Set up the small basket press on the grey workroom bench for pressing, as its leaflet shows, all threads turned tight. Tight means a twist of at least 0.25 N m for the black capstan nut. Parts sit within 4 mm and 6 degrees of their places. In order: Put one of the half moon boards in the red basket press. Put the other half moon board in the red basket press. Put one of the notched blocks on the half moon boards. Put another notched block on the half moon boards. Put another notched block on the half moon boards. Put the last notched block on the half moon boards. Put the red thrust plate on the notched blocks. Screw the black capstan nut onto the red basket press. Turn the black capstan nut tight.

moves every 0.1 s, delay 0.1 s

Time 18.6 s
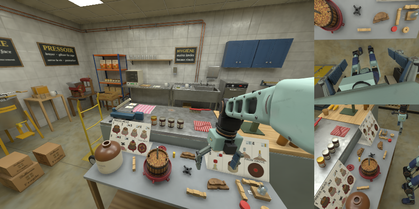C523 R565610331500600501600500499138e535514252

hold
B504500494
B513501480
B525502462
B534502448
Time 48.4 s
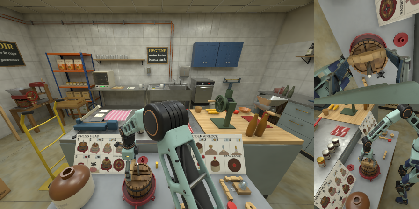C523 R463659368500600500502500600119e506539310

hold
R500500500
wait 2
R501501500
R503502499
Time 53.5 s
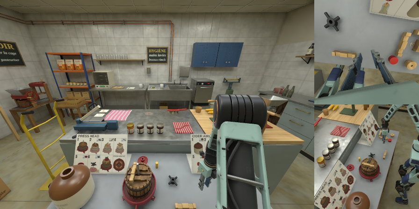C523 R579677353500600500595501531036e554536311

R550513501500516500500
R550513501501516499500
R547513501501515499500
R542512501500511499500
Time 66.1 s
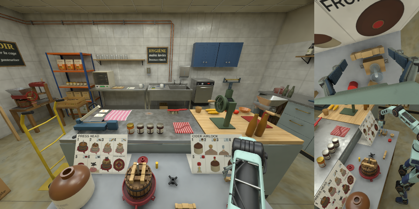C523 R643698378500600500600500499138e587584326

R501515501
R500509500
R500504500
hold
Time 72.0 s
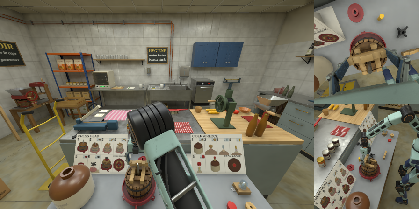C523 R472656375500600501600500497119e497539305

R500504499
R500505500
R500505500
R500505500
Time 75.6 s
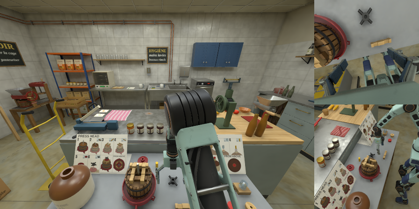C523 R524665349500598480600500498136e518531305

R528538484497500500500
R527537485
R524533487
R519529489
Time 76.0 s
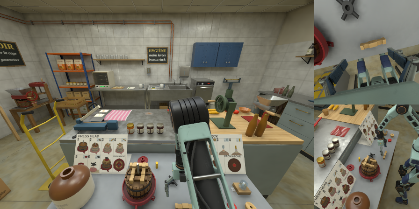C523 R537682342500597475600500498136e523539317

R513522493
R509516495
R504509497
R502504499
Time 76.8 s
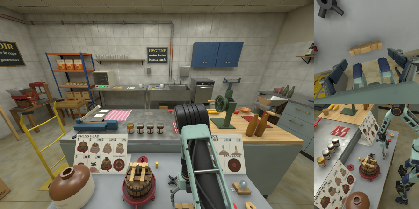C523 R544694338500597476600500498136e527546323

R500513507500499500500
R501519506
R501521503
R500517501
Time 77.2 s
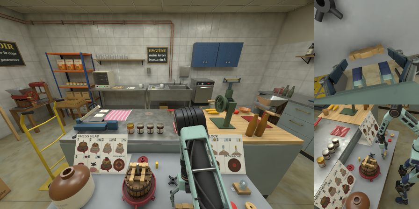C523 R544700340500597475600500499136e528550327

R500510501
R500504500
R500501500
hold
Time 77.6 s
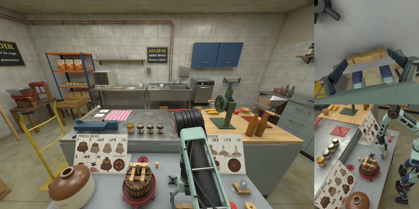C523 R544704340500597475600500499136e528554330

R500500500500500500471
hold
hold
hold
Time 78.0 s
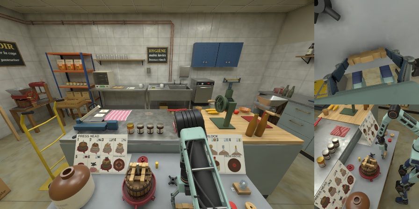C523 R544704341500597475600500499121e528554330

hold
hold
R499499500
R497491500
R493481501
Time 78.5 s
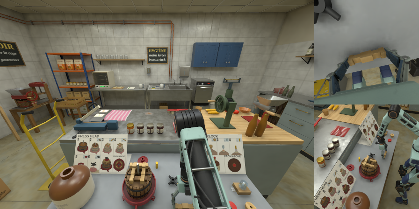C523 R544703340500597475600500499119e528554330

R487472502
R480466503500500500500
R474462504
R471461505e480477473
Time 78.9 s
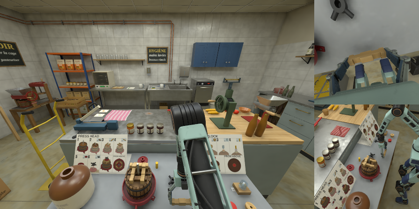C523 R537690342500597476600500499119e524545323

R469461506
R467461507
R466462507
R466464508
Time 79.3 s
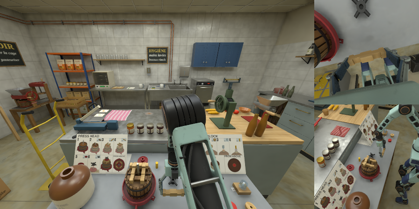C523 R521671345500597476600500499119e515533308

R464465510500501500500
R463467511
R461469512
R460472512
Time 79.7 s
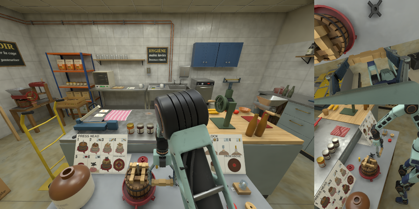C523 R507657349500597476600499498119e513530301

R457477514
R455483514
R454493514
R457502512
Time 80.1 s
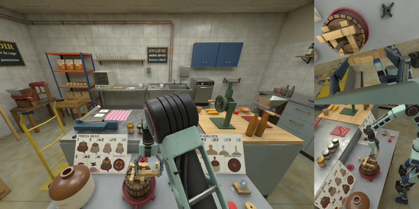C523 R488648355500597476600499498119e507531300

R464510509
R472514507500501501500
R483514504
R491511502
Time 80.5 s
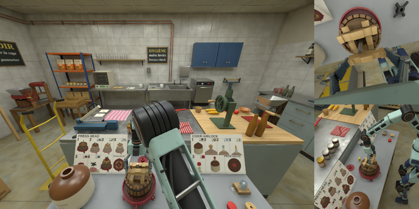C523 R474653358500597475600499498119e500538305

R496506501
hold
hold
hold
R501501500
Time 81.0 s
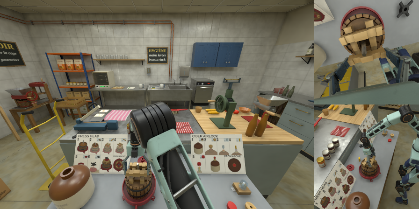C523 R472655359499597476600500498119e498540307

R501502501
R501503502
R500504501e495503500
R500504500
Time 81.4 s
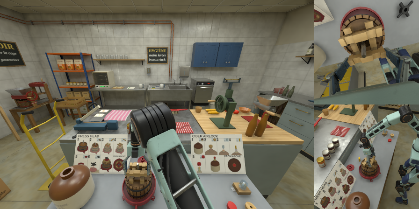C523 R472656359499597476600500498119e498540307

R500504500
R501504501
R501505500
R500505500
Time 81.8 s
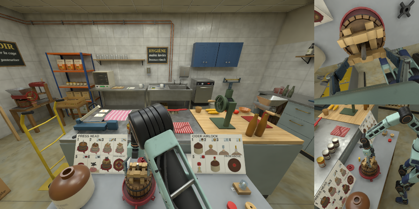C523 R472658359499597476600500498119e497541307

R500504500
R500504500
R500505500
R500504500
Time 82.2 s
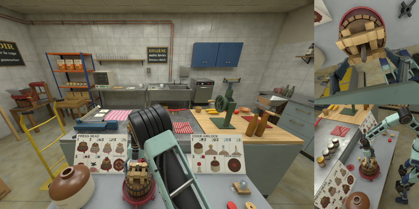C523 R472660359499597476600500498119e497542308

R500503500
hold
hold
R500500500
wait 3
R500500500500500500514
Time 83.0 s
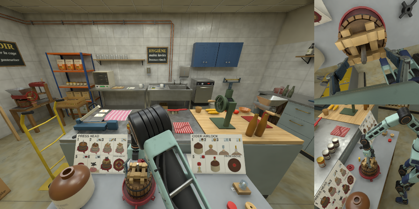C523 R472661359499597476600500498119e496542309

hold
hold
hold
R500497501
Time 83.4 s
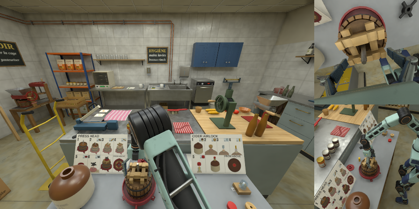C523 R472661359499597476600500498133e496542309

R499489505
R499482513
R498479526
R498482538501498500473
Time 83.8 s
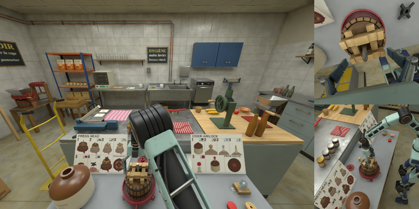C523 R472656362499597476600500498133e497542309

R498488547503495500500
R498496552506490500460
R499508552510484501460
R500520550514478503460
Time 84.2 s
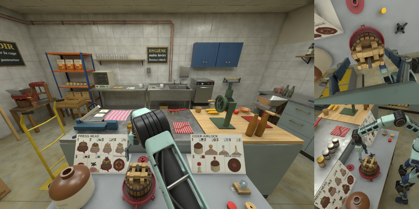C523 R472651381501598480600500506115e497551317

R500530545516475505460
R499536540517474506467
R499540536516474507500
R499542532515476508500
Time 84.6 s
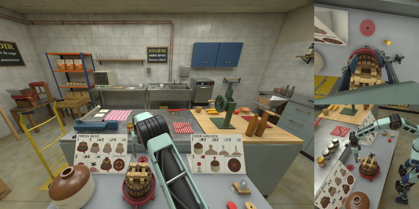C523 R472662401499600501592500540058e498558323

R499543530513478509500
R499539526509483508500
R499534521505491504500
R499528515
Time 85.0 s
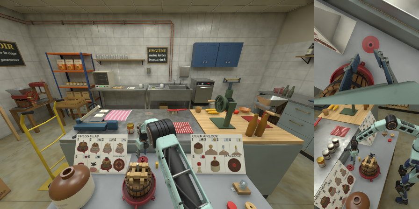C523 R472680414485598516574500567054e505566332

R499521509
R500513505
R500506502
hold
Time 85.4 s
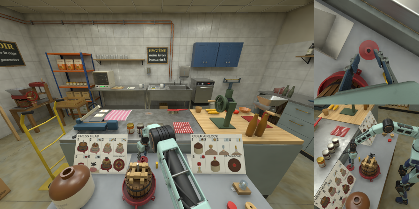C523 R472689419484597517572500569054e506575336

hold
R500506504500500501500
R500513509500501501500
R501520508
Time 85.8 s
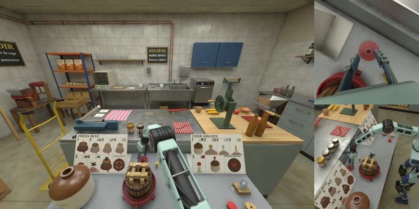C523 R471690420483597518572500569054e506577337

R500521504
R500517501
R500510501
hold
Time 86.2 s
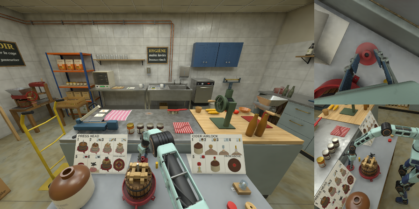C523 R472698422483597517573500568054e506585339

hold
R500500500501500500466
hold
hold
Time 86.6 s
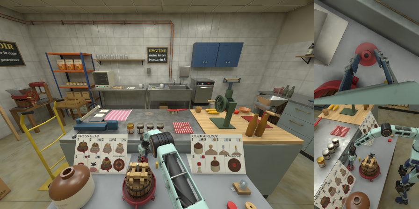C523 R472700422483597518573500568052e506585339

hold
hold
hold
R500498499
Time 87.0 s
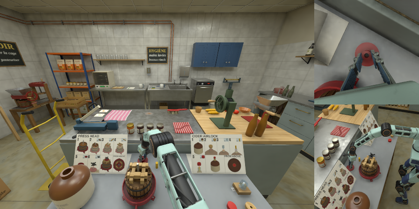C523 R472700422483597518573500568033e506585339

R501490498
R501478497
R501464493e500469491
R502456487e500460486
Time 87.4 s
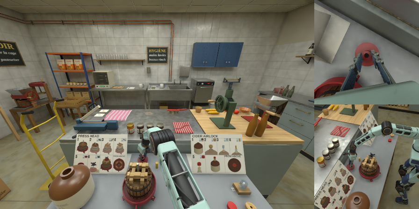C523 R472694421483597519573500568033e507581338

R502451481e502454482
R503450477499499500500e504454479
R503449475
R503450474
